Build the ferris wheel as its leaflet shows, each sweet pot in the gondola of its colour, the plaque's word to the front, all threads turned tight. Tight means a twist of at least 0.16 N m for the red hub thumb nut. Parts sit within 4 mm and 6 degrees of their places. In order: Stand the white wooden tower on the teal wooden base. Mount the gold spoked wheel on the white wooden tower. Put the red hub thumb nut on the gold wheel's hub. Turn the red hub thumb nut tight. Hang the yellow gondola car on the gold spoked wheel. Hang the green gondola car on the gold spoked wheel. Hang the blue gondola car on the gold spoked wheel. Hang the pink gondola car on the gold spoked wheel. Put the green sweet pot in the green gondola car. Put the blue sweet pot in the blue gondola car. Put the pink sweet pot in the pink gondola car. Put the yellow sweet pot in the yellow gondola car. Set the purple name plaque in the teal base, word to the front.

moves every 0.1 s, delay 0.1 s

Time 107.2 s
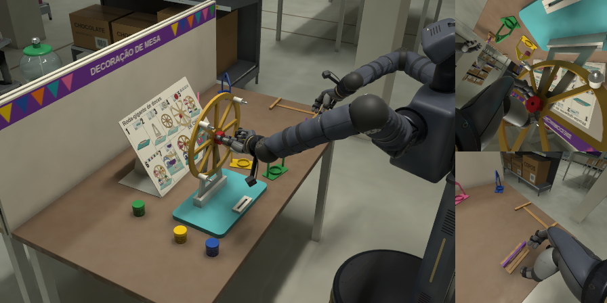C533 R591733688455589488495511599050t515514624i524579626m506579625r490540566l479539560e676686717 L497698575414497551463436433033t515477624i524430625m506429625r490457556l478458551e586635505

L501501500456499525500
L500501500456499525500e497504498
L500501501456499526500
L499501501456498526500
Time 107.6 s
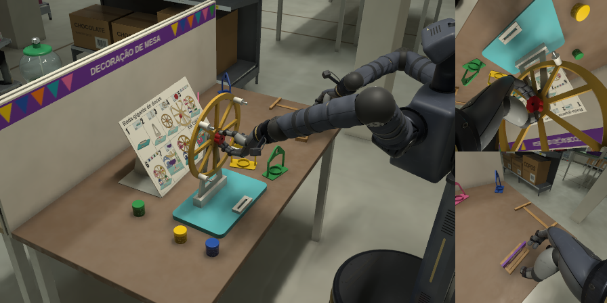C533 R591733688455589488495511599050t515514624i524579626m506579625r490540566l479539560e676686717 L497698575414498551496401491033t515477624i524430625m506430625r490457556l478458551e588632506

L500501501460498524500
L500500501475499515500
hold
hold
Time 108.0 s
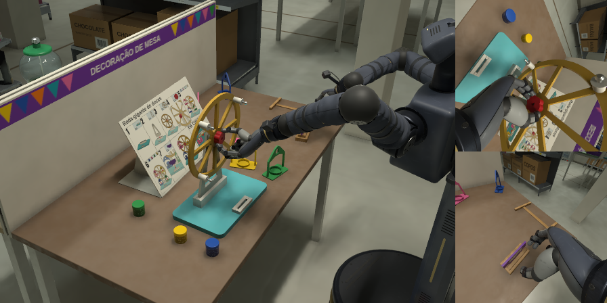C533 R591733688455589488495511599050t515514624i524579626m506579625r490540566l479539560e676686717 L497698576414499551527414544033t515477624i524430625m506429625r490457556l478458551e581633511

hold
Lt501482495i499508498
L500501500t500491499i500504500m500504499
Lt500501500i500499500m500499500
L501501499t500502500i500498500m500498500
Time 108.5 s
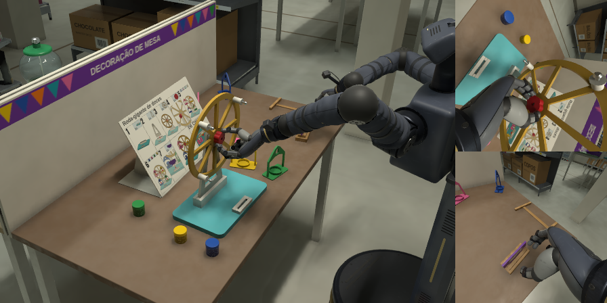C533 R591733688455589488495511599050t515514624i524579626m506579625r490540566l479539560e676686717 L497698576414499551527415544034t515478624i524429625m506429625r490457556l478458551e580633511

Lt500502500i500497500m500497500
Lt500503500i500496500m500496500
Lt500506500i500494500m500493500r500502502l500501502
Lr500501504l500501503
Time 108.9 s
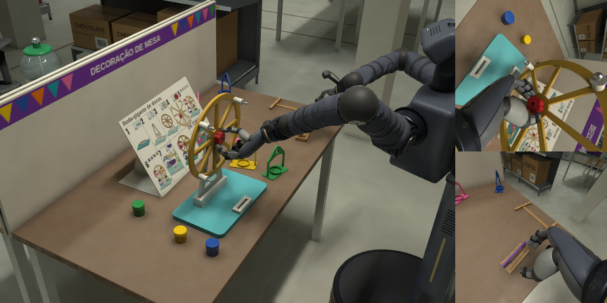C533 R591733688455589488495511599050t515514624i524579626m506579625r490540566l479539560e676686717 L497698575414499551527414544041t515481624i524426625m507425625r490457556l478458551e580634511

Li500496500r500502507l501502506
Ll501501503
Lr500500504
L500499500501500500500r500500502l500500502
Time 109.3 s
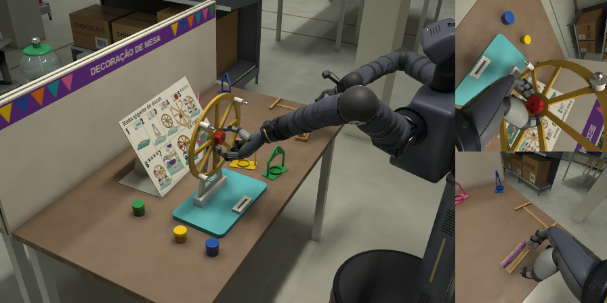C533 R591733688455589488495511599050t515514624i524579626m506579625r490540566l479539560e677686717 L497698575414499551527414544050t515486624i524421625m507421625r490459563l479460556e580634511

L501499499504500498500r500500502
L502500499516500491500r500500502
L502501499531501481500r500500502l500500502e519502482
L502501499541501475500r500501501
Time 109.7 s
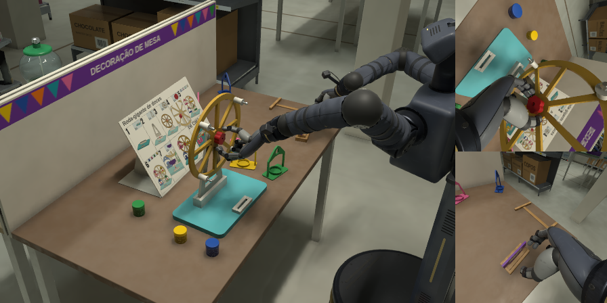C533 R591733688455589488495511599050t515514624i524579626m506579625r490540566l479539560e677686717 L498698575414498551519406529050t515486624i524421625m507421625r490459565l478460558e582635508

L502499499545501473500
L501499500545501473500l501501501e510481511
L499498500545501474500
L500500500544501473500
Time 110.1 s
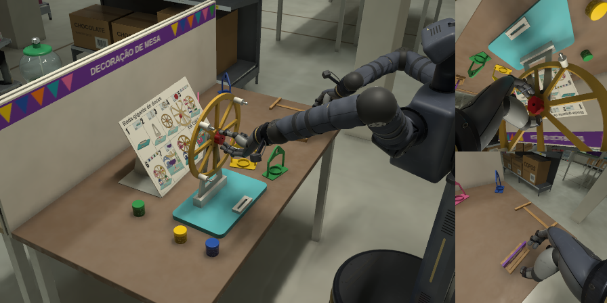C533 R591733688455589488495511599050t515514624i524579626m506579625r490540566l479539560e677686717 L498698575414498550481409464050t515486624i524421625m507421625r490460566l479461559e589631505

L500500499545501473500
L500501499545502474500e484528486
L500501499545502474500
L500501500545501473500
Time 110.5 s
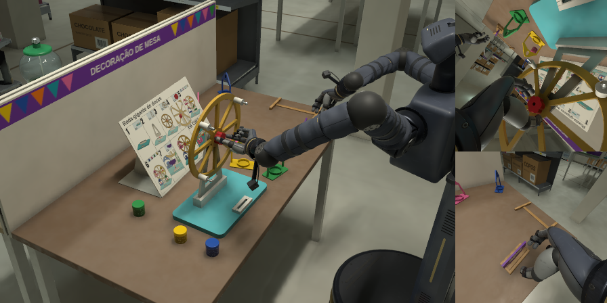C533 R591733688455589488495511599050t515514624i524579626m506579625r490540566l479539560e677686717 L498698575414498551453464419050t515486624i524421625m507421625r490460566l479461560e584635506

L500501501545501474500
L500501501545501474500
L500501501544501473500
L500501501544501473500
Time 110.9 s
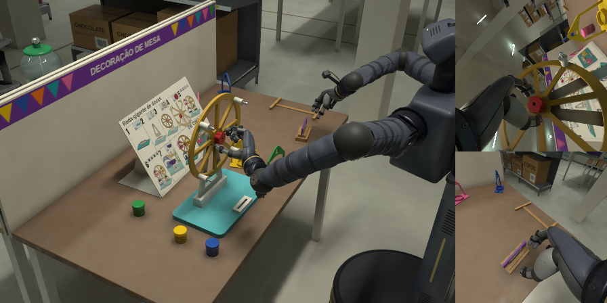C533 R591733688455589488495511599050t515514624i524579626m506579625r490540566l479539560e677686717 L498698575414498551451531418050t515486624i524421625m507421625r490460566l479461560e578652499

L501501501545501474500
L501501501545500474500
L501500501544500474500
L500500501544500474500
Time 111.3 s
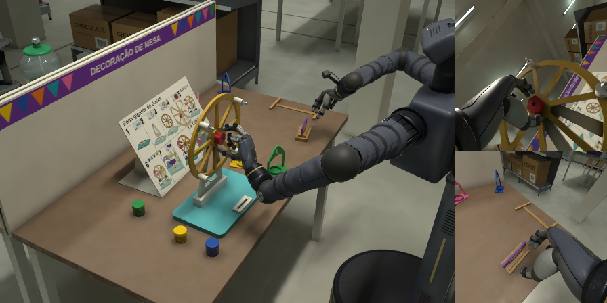C533 R591733688455589488495511599050t515514624i524579626m506579625r490540566l479539560e677686717 L498698575414499551480593469050t515486624i524421625m507421625r490460566l479461560e572667498

L500500501545501473500
L501501500538501477500
L501500500528500484500
L501500501517500490500
